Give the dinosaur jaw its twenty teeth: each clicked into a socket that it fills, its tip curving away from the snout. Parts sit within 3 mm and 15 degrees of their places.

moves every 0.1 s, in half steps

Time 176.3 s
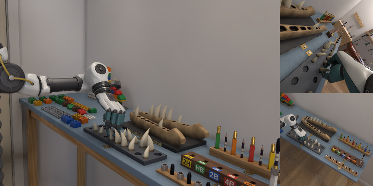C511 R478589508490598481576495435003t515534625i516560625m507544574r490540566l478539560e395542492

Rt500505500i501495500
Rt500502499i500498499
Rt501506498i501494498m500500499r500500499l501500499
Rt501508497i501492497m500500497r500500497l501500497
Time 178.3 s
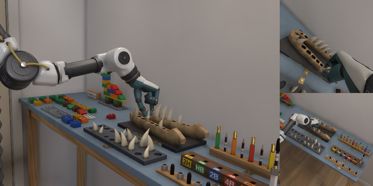C511 R511573520517598486578495562001t515536624i516559625m507545562r490542556l478542551e412533475

R556508521503458499500
R540506515503480499500
R519506508501494498500
R503506502
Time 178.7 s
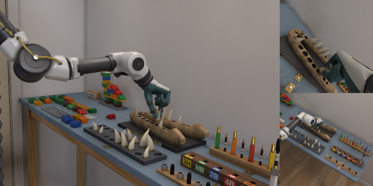C511 R519575523519598489569495573001t515536624i516559625m507545562r490543556l478542551e420528480

hold
hold
hold
hold
R497498501501500498500
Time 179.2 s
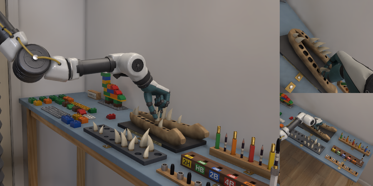C511 R518575522519598489569494573001t515536624i516559625m507545562r490543556l478542551e419528480

R494500498504498498500
R494502498
R496504499501500498500
R497506501
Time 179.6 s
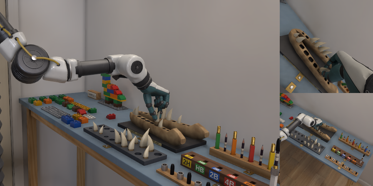C511 R518576522520598491568493573001t515536624i516559625m507545562r490543556l478542551e419528479

R497508501
R497504501
hold
hold
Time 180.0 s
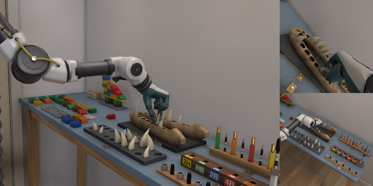C511 R518578522520597491568493573001t515536624i516559625m507545562r490543556l478542551e418529479

hold
hold
R496496499
hold
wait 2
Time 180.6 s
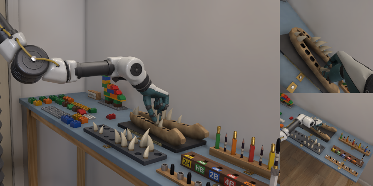C511 R518578522520597491568493573001t515536624i516559625m507545562r490543556l478542551e418529479

R496508499500508500500t501512496i502488496m500500501r500500501
R496520499500516500500t503524490i505476489m500499502r500500502l501500501
R491530499500514500500t505536481i508464479
R489532495t506537479i509462477r500501500
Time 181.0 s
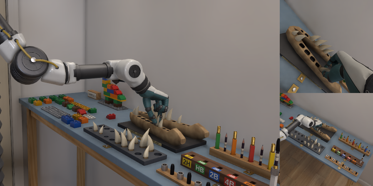C511 R518580522520597490573492568000t514537624i516558625m507544564r490542557l479542552e417530481

R486542493499502502500i508463477m500501499
R487550491t506537480i508462478l500500499
R487550491r500500499
R487546494
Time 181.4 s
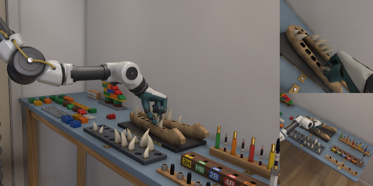C511 R517581522523597491573489567000t513541622i515561625m507545563r490543557l478542551e416530481

R492528497
R499510502
R502496504
R502486504
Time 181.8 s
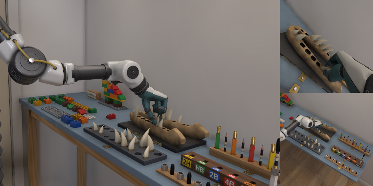C511 R517581522520597490574491567000t514541623i515561625m507545563r490543556l478542551e417530481

R501486503
R499488504
R498488503
Rt505536479i508461478
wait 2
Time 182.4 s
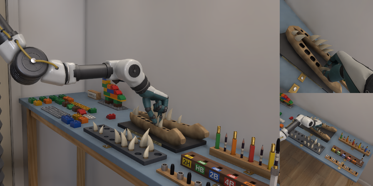C511 R517580522519598489574493567000t515540623i516560625m507545563r490543556l478542551e417530481

Rt502520492i503479492
R499486502t500501500i500501500
Rt500498500i500503500
R497484501t500497499i500505500
R491480503500502500500t500494499i500506500m500500502r500499502l500499501
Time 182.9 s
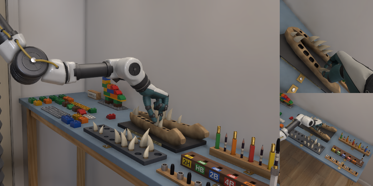C511 R518578522520597490574492567004t515535624i516562626m507545563r490543556l478542551e417530481

R481476507499506502500t500493500i499503500m500498506r500498504l501497503
R459472506499522502500m499499504r500499503l500498505
R437472503499542502500i500499500m499499506r500499506l500499503
R427480489499562502500m499500505l500500502
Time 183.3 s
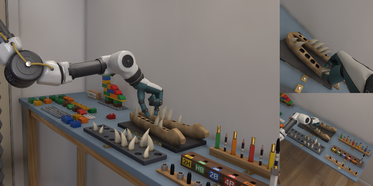C511 R511573523517598486583493556011t514529624i515566626m506544568r490541561l478539555e412533480

R431488477499574502500m500500505r500499505l500501503
R438498467499580502500r500500502
R448504462499580502500m500500502r500500502
R453508459499578502500l500500501
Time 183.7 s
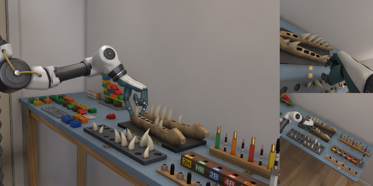C511 R498572518508598480600494507011t514529624i515565626m506543573r490540565l478540558e403539484

R455512455499576502500m500500501
R454514450498576503500l501499501
R455516445498572503500l501499501
R458522445499558502500
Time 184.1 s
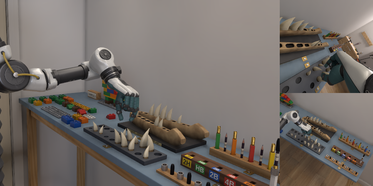C511 R489575508496598480590495457011t514529624i515565626m506543574r490540566l479539559e400540487

R461526447499542502500
R473524462499524502500
R486516481
R493508496
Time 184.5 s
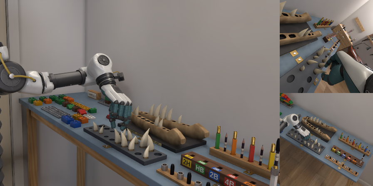C511 R484580500492598481580495440011t514529624i515565626m506543574r490540566l479539559e399540483

R497502501
hold
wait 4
R499498502
hold
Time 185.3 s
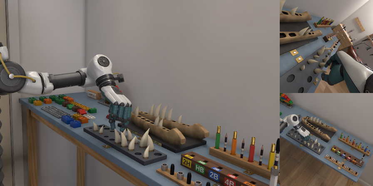C511 R484581500491598480580495440011t514529624i515565626m506543574r490540566l479539559e399540483

hold
hold
R497508501500502500500
R497518501
R499526502500502500500
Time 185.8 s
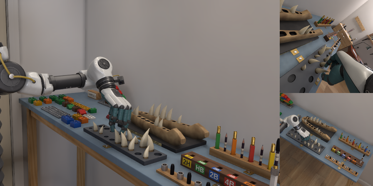C511 R484584500491598481580495440011t514529624i515565626m506543574r490540566l479539559e398541484

R500526500t500504501i500495500
R500520500
R497510501t500504500i500494500
R497502501t501506500i501494500
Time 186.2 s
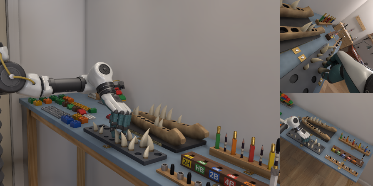C511 R484588500491598481579495439004t515532625i516559626m506543574r490540566l479539559e398541485

Ri501494500
Rt500502499i500497499
Rt501505498i501493497m500500499r500500499l500500499
Rt501510496i502489495m500500497r500500497l500500497
